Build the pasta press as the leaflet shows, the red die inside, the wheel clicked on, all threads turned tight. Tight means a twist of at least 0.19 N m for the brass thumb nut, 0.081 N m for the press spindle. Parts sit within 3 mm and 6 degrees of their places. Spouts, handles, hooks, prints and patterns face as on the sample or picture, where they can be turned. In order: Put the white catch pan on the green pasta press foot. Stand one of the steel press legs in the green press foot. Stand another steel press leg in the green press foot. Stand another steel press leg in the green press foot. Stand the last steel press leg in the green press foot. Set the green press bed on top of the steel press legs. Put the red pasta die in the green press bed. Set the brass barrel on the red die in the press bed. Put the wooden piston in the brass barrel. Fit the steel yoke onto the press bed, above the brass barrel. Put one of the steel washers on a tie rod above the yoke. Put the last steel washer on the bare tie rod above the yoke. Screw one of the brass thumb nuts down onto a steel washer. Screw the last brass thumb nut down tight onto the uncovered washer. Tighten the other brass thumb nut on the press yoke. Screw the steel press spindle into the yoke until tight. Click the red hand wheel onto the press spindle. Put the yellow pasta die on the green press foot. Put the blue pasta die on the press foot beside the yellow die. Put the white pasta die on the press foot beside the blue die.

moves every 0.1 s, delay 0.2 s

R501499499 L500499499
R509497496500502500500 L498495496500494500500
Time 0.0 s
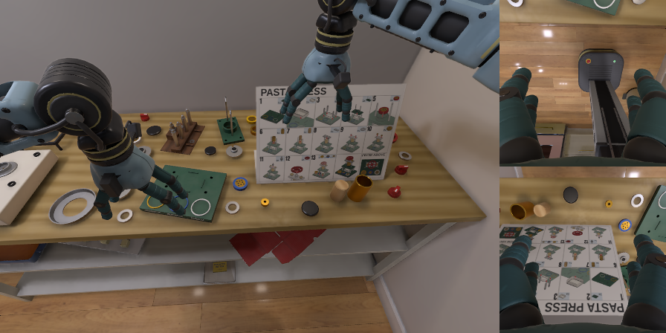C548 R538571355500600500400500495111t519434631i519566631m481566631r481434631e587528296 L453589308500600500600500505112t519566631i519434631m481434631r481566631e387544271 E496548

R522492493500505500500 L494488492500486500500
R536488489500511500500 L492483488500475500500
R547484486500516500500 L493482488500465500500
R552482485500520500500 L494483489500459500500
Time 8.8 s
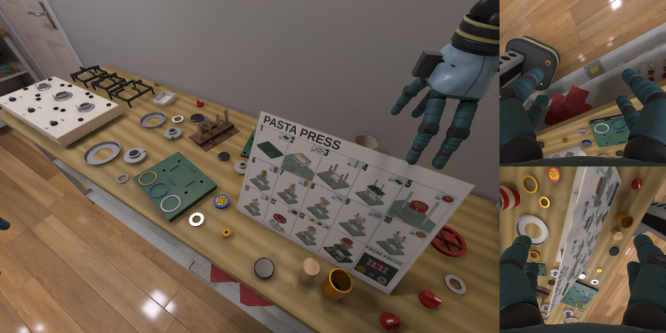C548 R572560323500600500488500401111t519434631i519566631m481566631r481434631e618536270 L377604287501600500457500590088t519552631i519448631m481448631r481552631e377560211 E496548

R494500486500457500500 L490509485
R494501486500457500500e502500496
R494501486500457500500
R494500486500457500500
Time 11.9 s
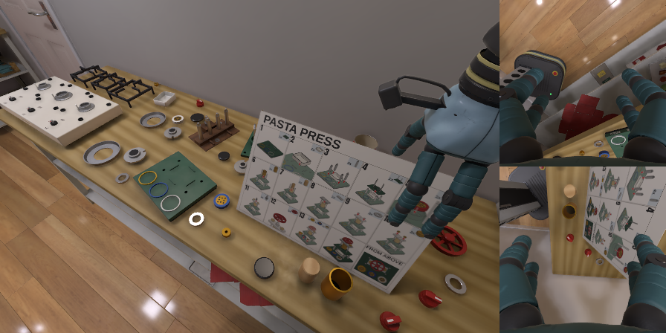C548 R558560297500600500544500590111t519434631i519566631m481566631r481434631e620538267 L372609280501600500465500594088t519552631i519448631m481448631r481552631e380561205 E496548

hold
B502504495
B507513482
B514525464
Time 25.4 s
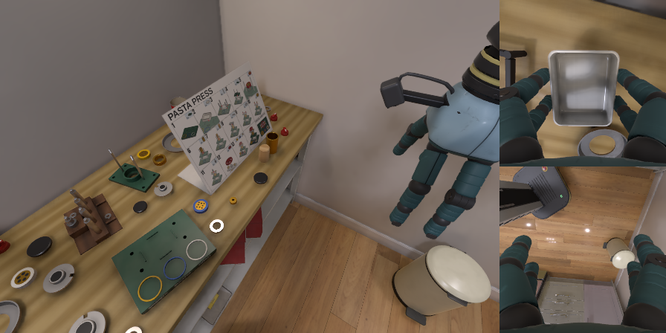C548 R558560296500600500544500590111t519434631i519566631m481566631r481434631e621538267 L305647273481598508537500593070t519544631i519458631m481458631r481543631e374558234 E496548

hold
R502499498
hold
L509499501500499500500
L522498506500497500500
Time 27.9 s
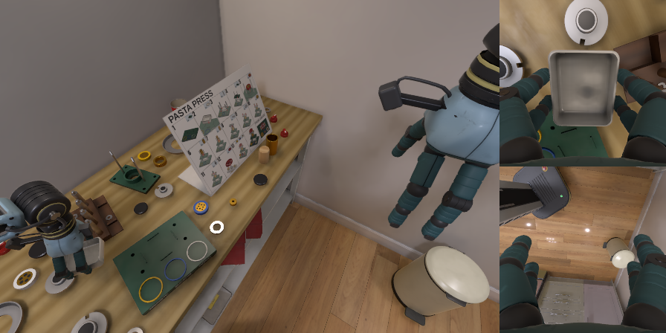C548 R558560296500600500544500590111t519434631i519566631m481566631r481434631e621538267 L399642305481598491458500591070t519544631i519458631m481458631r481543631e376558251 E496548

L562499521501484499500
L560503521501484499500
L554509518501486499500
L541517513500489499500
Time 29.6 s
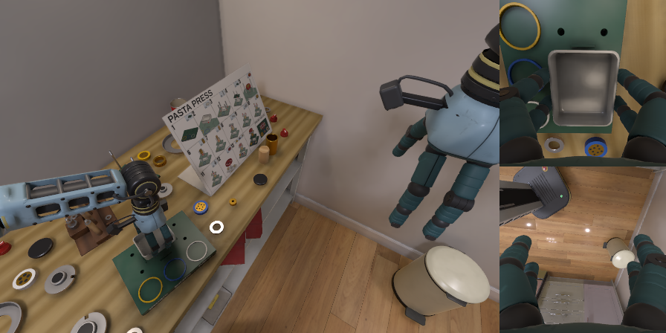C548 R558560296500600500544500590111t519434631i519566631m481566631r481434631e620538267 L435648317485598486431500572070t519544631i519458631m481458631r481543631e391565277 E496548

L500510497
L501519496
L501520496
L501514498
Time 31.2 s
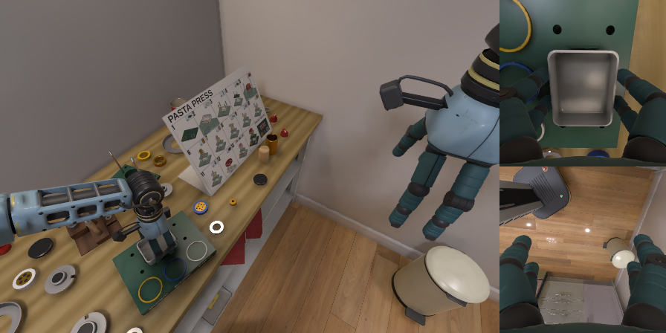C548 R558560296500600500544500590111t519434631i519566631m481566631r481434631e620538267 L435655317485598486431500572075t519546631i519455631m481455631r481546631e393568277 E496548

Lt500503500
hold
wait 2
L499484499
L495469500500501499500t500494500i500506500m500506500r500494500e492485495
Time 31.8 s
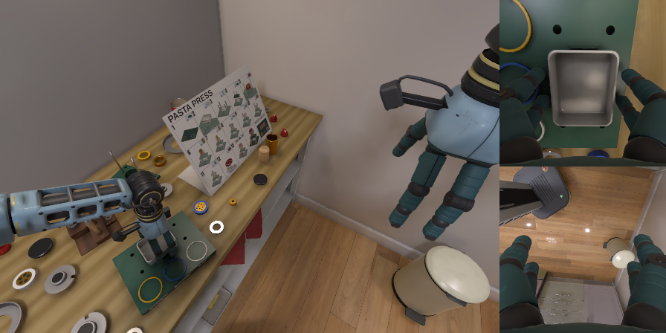C548 R558560296500600500544500590111t519434631i519566631m481566631r481434631e620538267 L435655317485598486431500572086t519551631i519449631m481449631r481551631e393568277 E496548

L480458504502507498500t500488500i500512500m500512500r500488500e483478485
L464459508503513496500t500488500m500512500r500488500
L450465511504518495500t500488500i500511500m500512500r500488500
L443471513504520494500t500488500i500512500m500512500r500488500
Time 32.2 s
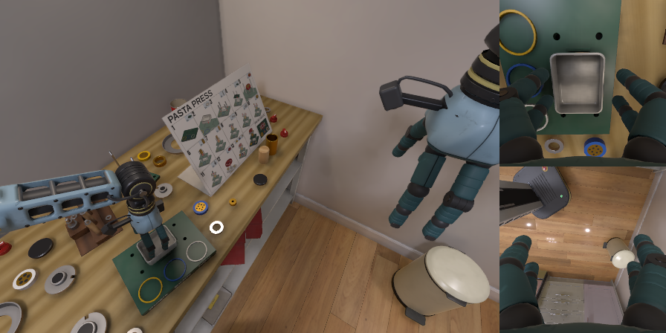C548 R558560296500600500544500590111t519434631i519566631m481566631r481434631e620538267 L429644318486598489436500577067t519541631i519458631m481458631r481542631e387562273 E496548

L439476514504521494500t500488500i500512500m500512500r500488500
L438479515504521493500t500488500i500512500m500512500r500488500
L438484515504521494500t500499500i500502500m500502500r500498500
L442490515503520494500t500491497i500515496m500515496r500486496
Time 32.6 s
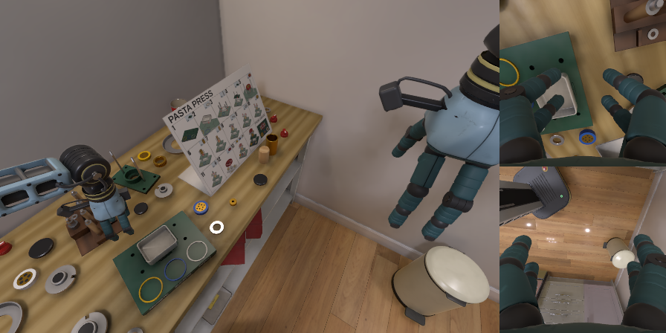C548 R558560296500600500544500590111t519434631i519566631m481566631r481434631e621538267 L409635324493600496457501590039t519527631i519471631m481472631r481529631e380558261 E496548

L452502511502516495500t500496500i500505500m500505500r500495500
L465511508502512496500i500504500r500496500
L480512504t500492498i500514496m500514496r500486496
L491507501501503500500t500500501i500501500m500501500r500500501
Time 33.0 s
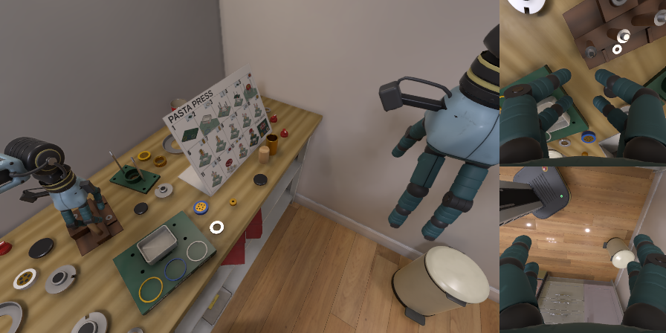C548 R558560296500600500544500590111t519434631i519566631m481566631r481434631e621538267 L392634329500600499476501597026t519521631i519479631m481479631r481521630e378558257 E496548

Lt500502501i500497501m500497501
hold
hold
hold
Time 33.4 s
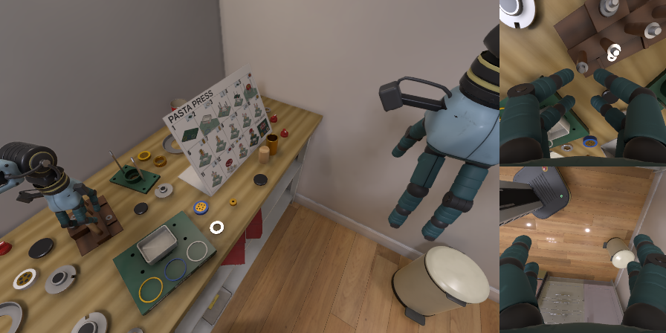C548 R558560296500600500544500590111t519434631i519566631m481566631r481434631e621538267 L390636329500600500478500598024t519521631i519480631m481480631r481520631e378558257 E496548

hold
L502499499
hold
L502499499
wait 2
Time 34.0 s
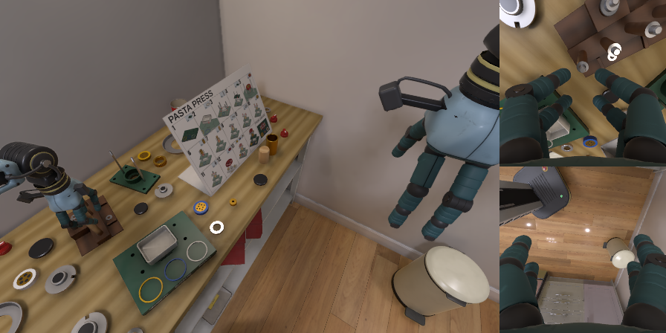C548 R558560296500600500544500590111t519434631i519566631m481566631r481434631e621538267 L390636329500600500478500598026t519521631i519479631m481479631r481521631e378558257 E496548

L501507499500501500500
L501515499
L501522499
L501524499
L501520499
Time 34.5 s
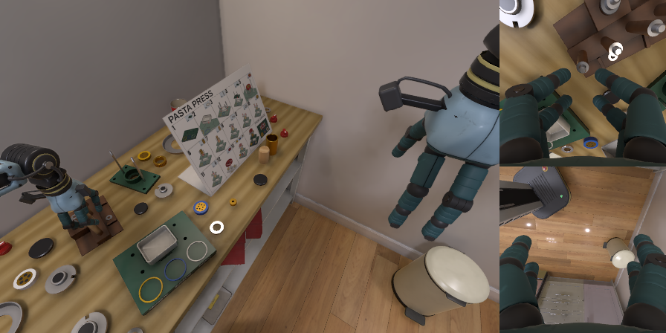C548 R558560296500600500544500590111t519434631i519566631m481566631r481434631e621538267 L390639329500600500479500598026t519521631i519479631m481479631r481521631e379560258 E496548

L501514498
hold
hold
L500500499
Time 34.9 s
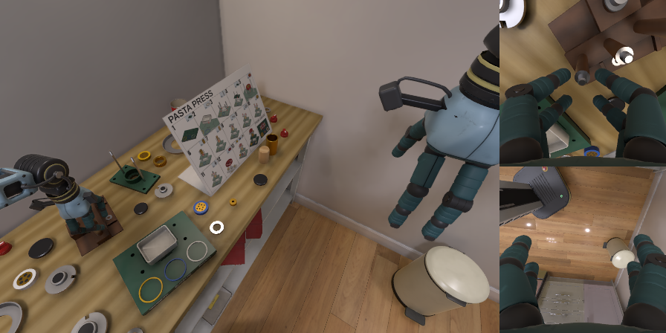C548 R558560296500600500544500590111t519434631i519566631m481566631r481434631e621538267 L390646329500600500479500598026t519521631i519479631m481479631r481521631e380561259 E496548

Lt500495500i500505500m500505500r500494500
hold
Lt500494500i500505500m500505500r500494500
Lt500494500i500505500m500505500r500495500
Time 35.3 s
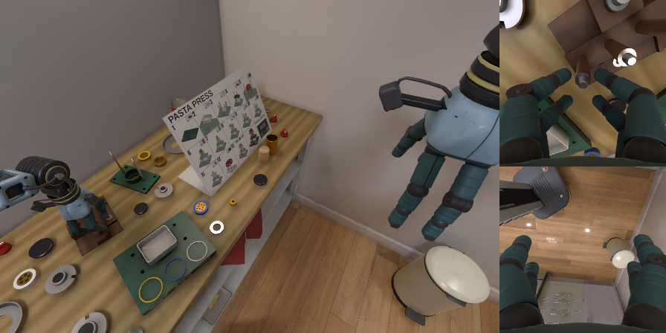C548 R558560296500600500544500590111t519434631i519566631m481566631r481434631e621538267 L390646329500600500479500598020t519518631i519482631m481482631r481517631e380562259 E496548

L501499499i500505500m500505500r500496500
Lt500497498i500505498m500505498r500495498
Lt500492496i500513495m500512495r500488495
Lt500488494i500520491m500517492r500482491
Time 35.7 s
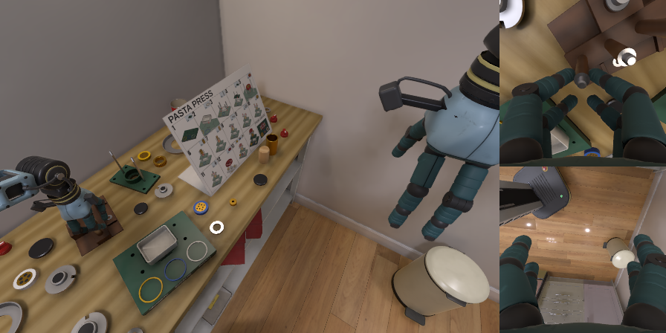C548 R558560296500600500544500590111t519434631i519566631m481566631r481434631e621538267 L390646329500600500479500598013t519514632i519484631m481487631r481512631e380561259 E496548

Lt500487494i500520490m500516492r500484491
Lt500487494i500521490r500487493
Lt500486494i500522489m500514493r500486493
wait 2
L500491499
L501481499
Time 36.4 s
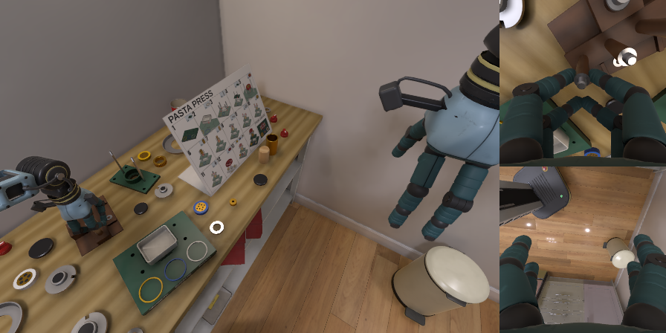C548 R558560296500600500544500590111t519434631i519566631m481566631r481434631e621538267 L390646329500600500479500598011t519513630i519486631m481494628r481505628e380562259 E496548

L506468499e497488497
L513460498
L528459498
L543464497499499500500
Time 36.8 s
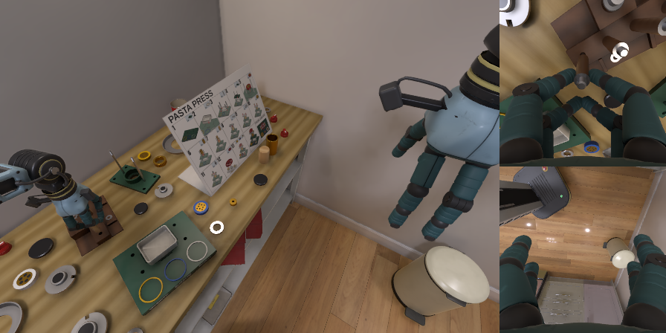C548 R558560296500600500544500590111t519434631i519566631m481566631r481434631e621538267 L392638329500600500479500598011t519513630i519486631m481494628r481505628e379558257 E496548

L556475497
L562486496
L565494496
L566498496499499499500
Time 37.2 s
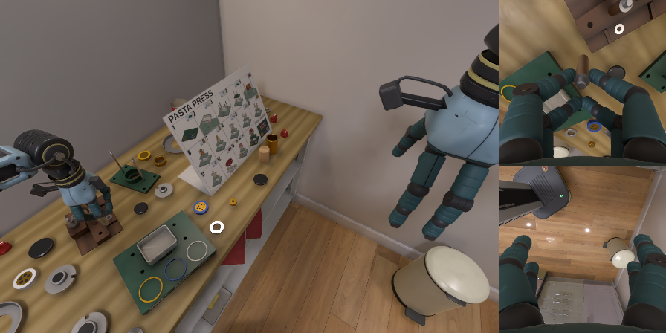C548 R558560296500600500544500590111t519434631i519566631m481566631r481434631e621538267 L409628328499600500478500598011t519513630i519486631m481494628r481505628e379556260 E496548

L566499496e517500531
L566500495
L566500495
L565503495499500499500
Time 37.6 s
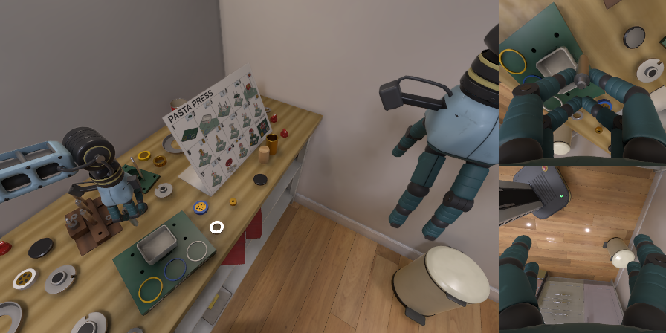C548 R558560296500600500544500590111t519434631i519566631m481566631r481434631e620538267 L431628327500600499477501597011t519513630i519486631m481494628r481505628e384556269 E496548

L561510496
L555518496
L540525497
L525528497500499500500
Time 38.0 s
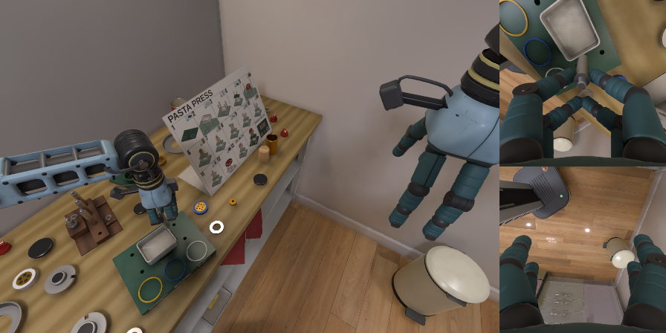C548 R558560296500600500544500590111t519434631i519566631m481566631r481434631e620538267 L452631326500600498477502597011t519513630i519486631m481494628r481505628e394559280 E496548

L512521498
hold
hold
hold
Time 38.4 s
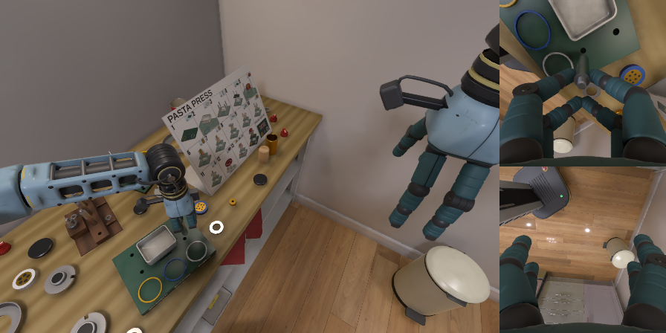C548 R558560296500600500544500590111t519434631i519566631m481566631r481434631e620538267 L459638325500600497476503597011t519513630i519486631m481494628r481505628e399562284 E496548

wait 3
L499499499
L498499498
hold
hold
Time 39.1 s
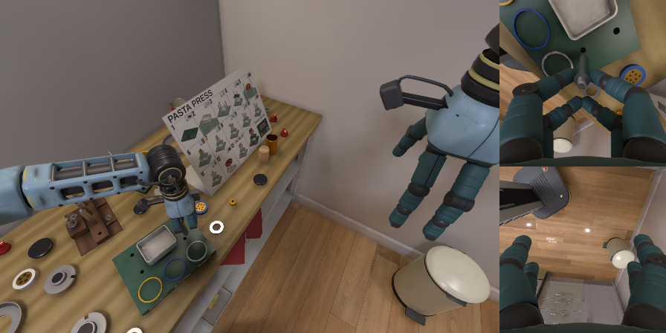C548 R558560296500600500544500590111t519434631i519566631m481566631r481434631e620538267 L459638325500600497476503597011t519513630i519486631m481494628r481505628e398563284 E496548

hold
hold
L496505498
L493511498499500499500
L493512497
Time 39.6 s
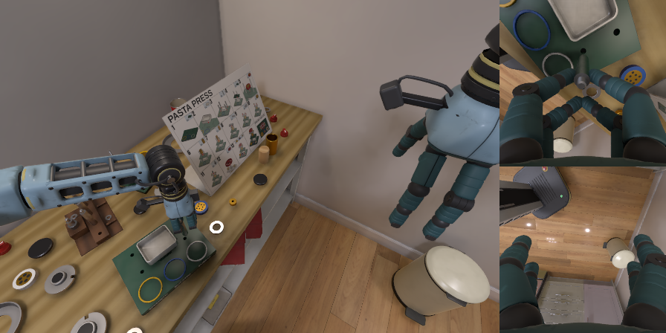C548 R558560296500600500544500590111t519434631i519566631m481566631r481434631e620538267 L459639325500600497476502597011t519513630i519486631m481494628r481505628e398563284 E496548

L496509498
L499507499e502499502
L500506499e502499502
L500504499t500487495i500523489
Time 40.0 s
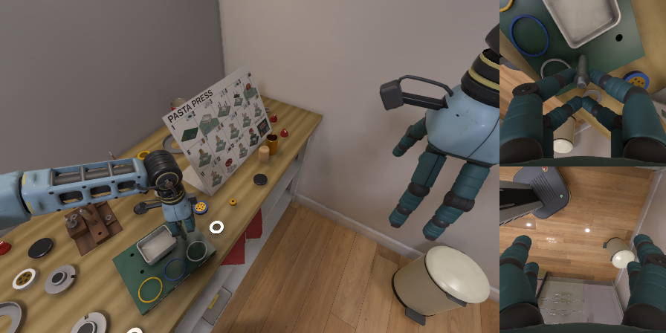C548 R558560296500600500544500590111t519434631i519566631m481566631r481434631e620538267 L457643324501600496476504597011t519513630i519486631m481494628r481505628e398564283 E496548

hold
hold
hold
L500503499
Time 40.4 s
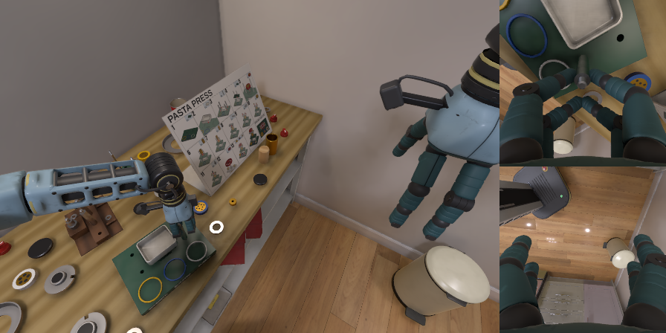C548 R558560296500600500544500590111t519434631i519566631m481566631r481434631e620538267 L457644324501600496476504597011t519513631i519486631m481494628r481505628e398564284 E496548

L500506499t500489496i500517492m500510495r500489495
L500506499t500496499i500506498m500504499r500496499
Lt500501500i500499500m500499500r500501500
Lt500503500i500497500m500497500r500503500
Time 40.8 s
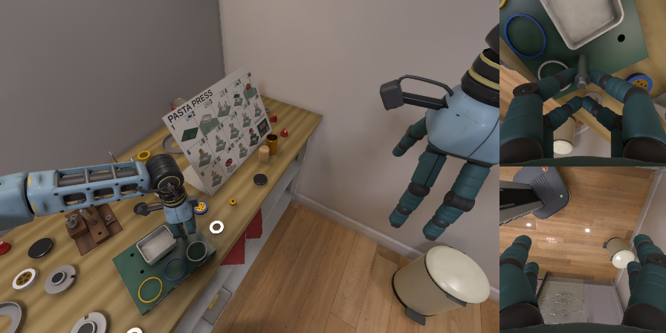C548 R558560296500600500544500590111t519434631i519566631m481566631r481434631e620538267 L457646325501600496476504597011t519514631i519486631m481494628r481505629e398565284 E496548

Lt500505500i500496500m500495500r500505500
Lt500507500i500494500m500491501r500510501
Lt500504500m500491502r500510502
Li500498500m500492502r500509502
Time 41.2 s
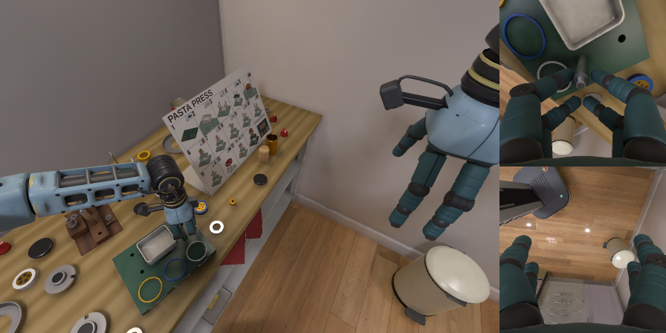C548 R558560296500600500544500590111t519434631i519566631m481566631r481434631e620538267 L457646325501600496476504597021t519519631i519481631m481488629r481511629e398565284 E496548

hold
Li500501500
hold
Lm500499500r500501500
hold
